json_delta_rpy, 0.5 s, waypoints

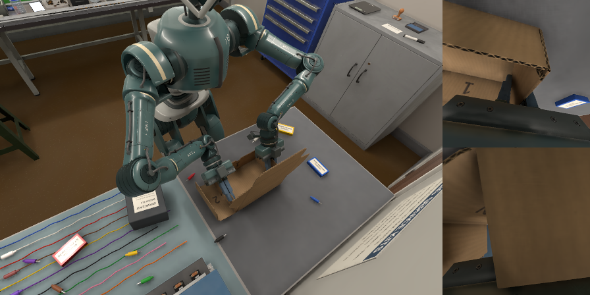R 422 -203 55, 86 -20 -47, 22 97 0, 2. L 455 15 33, 45 -12 -88, 23 97 -1, 19. Base. Camera 588 -535 813, -35 49 -79, 74 67 9

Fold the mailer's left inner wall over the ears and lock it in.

{"right": {"position": {"x": -0.6, "y": 0.3, "z": -5.8}, "rotation": {"roll": 0.2, "pitch": 1.1, "yaw": -0.1}, "grip": 0.00}, "left": {"position": {"x": 1.4, "y": 3.8, "z": -3.5}, "rotation": {"roll": 0.8, "pitch": 0.3, "yaw": 0.4}, "grip": 0.07}, "base": {"forward": -0.3, "left": -0.1, "turn_left": 0.0}}
